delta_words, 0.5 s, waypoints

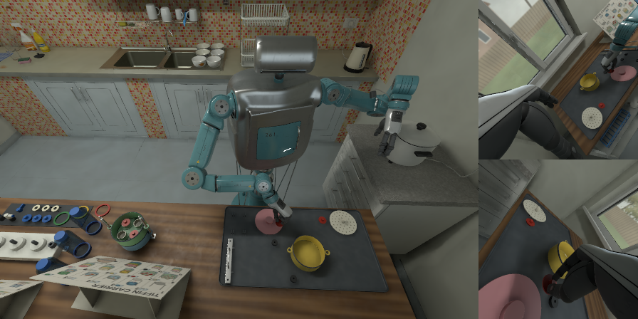R 181 902 441, -4 99 -16, 85 -5 -53, 2, tips 15 34 124, 16 57 125, 7 45 63. L 552 589 618, 0 100 0, 24 0 97, 96, tips 15 12 123, 21 -106 124, 4 -106 125. Base. Camera 991, 0 74 67, 100 0 0

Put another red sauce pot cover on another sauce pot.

R left 124 up 13 away 6 tipaway 1 cw 9 close 2t501508498i501493498m500500500 L right 0 tipaway 0 B500500500
